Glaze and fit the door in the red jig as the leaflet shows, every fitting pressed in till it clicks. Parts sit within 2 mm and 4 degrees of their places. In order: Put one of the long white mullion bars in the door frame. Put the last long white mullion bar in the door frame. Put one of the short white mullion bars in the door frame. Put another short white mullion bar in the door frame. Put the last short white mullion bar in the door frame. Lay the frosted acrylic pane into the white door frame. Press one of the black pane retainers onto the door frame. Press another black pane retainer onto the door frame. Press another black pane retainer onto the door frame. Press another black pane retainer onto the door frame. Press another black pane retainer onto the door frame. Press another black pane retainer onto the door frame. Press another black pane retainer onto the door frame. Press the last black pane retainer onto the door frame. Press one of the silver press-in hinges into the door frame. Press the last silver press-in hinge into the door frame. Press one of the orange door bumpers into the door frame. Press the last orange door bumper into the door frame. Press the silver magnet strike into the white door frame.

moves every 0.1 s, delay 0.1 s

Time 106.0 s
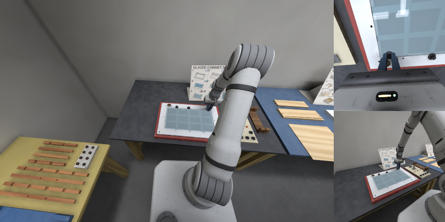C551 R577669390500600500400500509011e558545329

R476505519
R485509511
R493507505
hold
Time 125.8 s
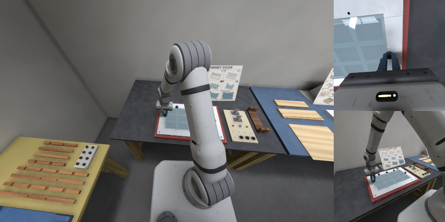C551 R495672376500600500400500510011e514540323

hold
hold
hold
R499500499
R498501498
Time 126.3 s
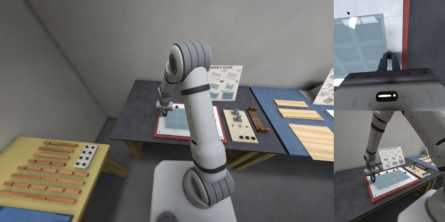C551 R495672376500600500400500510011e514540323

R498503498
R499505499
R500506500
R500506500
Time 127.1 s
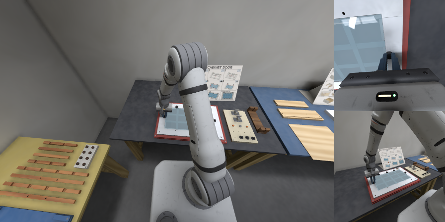C551 R494675376500600500400500510011e513542325

R500509500
R500511500
R500500501
R500500500
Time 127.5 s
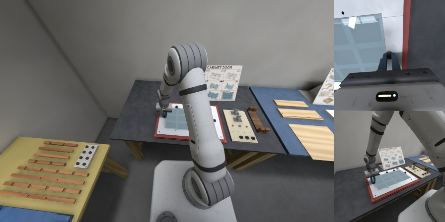C551 R494676376500600500400500510011e513542325

hold
hold
hold
hold
R500499500
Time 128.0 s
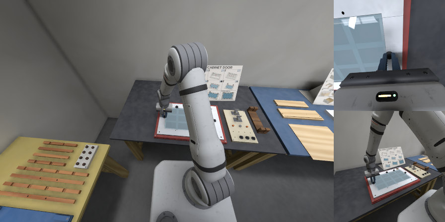C551 R494676375500600500400500510011e513542325

hold
hold
R500498500500500500512
hold
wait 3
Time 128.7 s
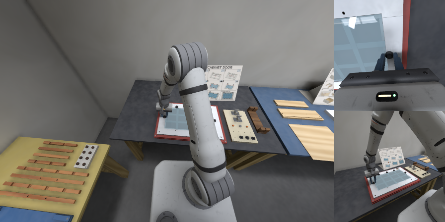C551 R494675375500600500400500510023e513542325

hold
R501494499
R503484498
R514481495500500500503
R531488490
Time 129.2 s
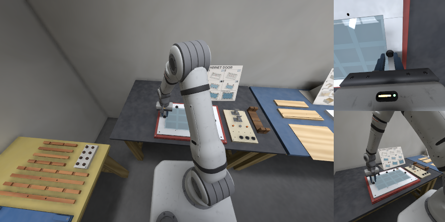C551 R497670375500600500400500510026e515538321

R545496486
R551500484
R552500483
R552500483
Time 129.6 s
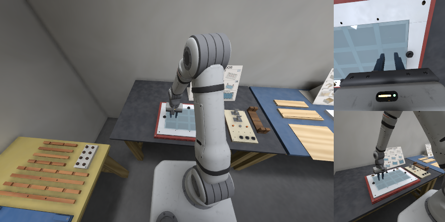C551 R516669368500600500400500510026e526534318

R553500483
R553501483
R553501483
R552501483
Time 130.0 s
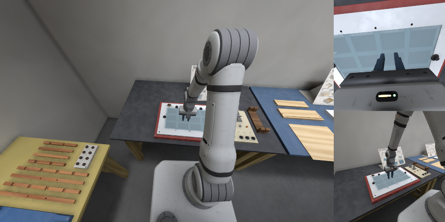C551 R539670361500600500400500510026e538531315

R552500483
R553500483
R553501483500500500500
R553501484
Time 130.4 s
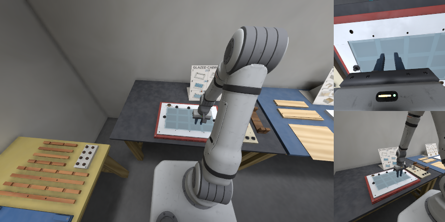C551 R561670354499600500400499510026e550530312

R553501484
R553501483
R553501483
R553500484
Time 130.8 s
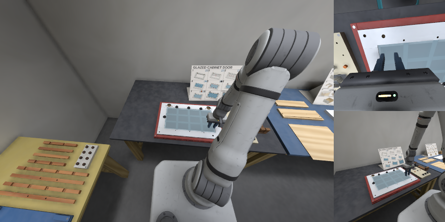C551 R583671347499600500400499510026e562531308

R553500484
R553501484
R554501484
R554501484
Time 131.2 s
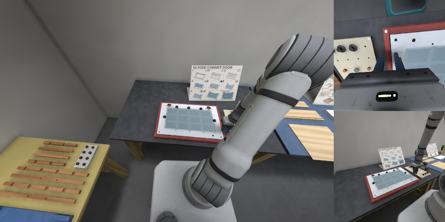C551 R605671340499600500400499510026e574533304

R551501484
R547501486
R539502489
R528505492
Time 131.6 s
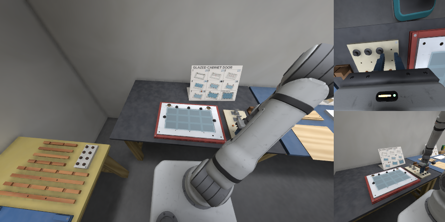C551 R624671334500600500400500510026e584536300

R516505495
R506503498
hold
hold
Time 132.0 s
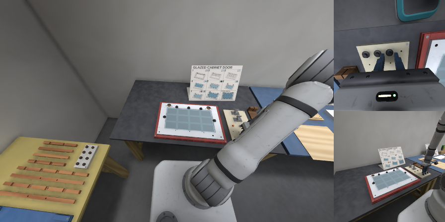C551 R628673332500600500400500510026e587538300

R500507500500500500497
R500513500500500500494
R500514500
R500510501
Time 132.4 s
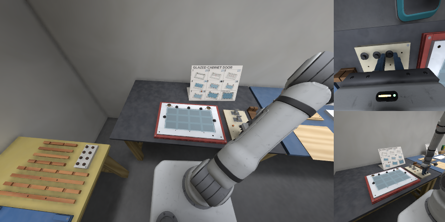C551 R628677332500600500400500510020e589540302

hold
hold
hold
R500500499500500500479
hold
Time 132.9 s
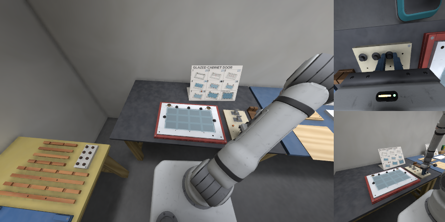C551 R628678332500600500400500510020e590541302

hold
hold
hold
hold
R499494500
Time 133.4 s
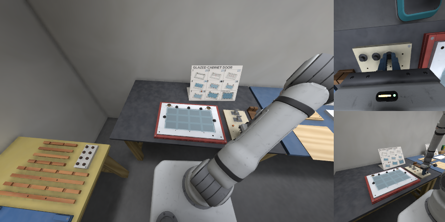C551 R628678332500600500400500510011e590541302

R499482500
R490475501
R474477503
R459485505
